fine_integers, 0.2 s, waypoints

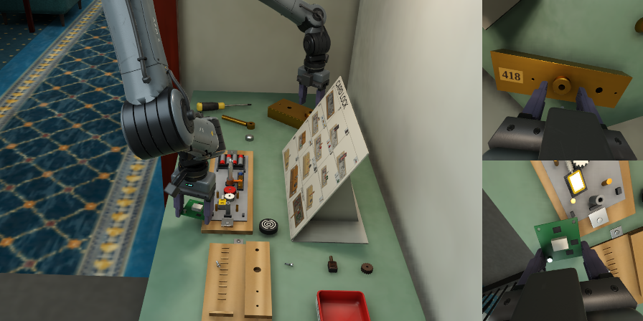R 143 -138 59, -3 2 -100, 96 -28 -3, 65. L 479 427 92, 0 0 -100, -77 64 0, 55. Base. Camera 262 -1110 849, -1 84 -54, 100 2 2
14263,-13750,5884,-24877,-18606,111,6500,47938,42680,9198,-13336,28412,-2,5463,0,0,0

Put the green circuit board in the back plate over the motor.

20138,-7627,7884,-22794,-21237,-608,5659,48030,42708,9277,-13321,28368,6,5463,33,-3,7
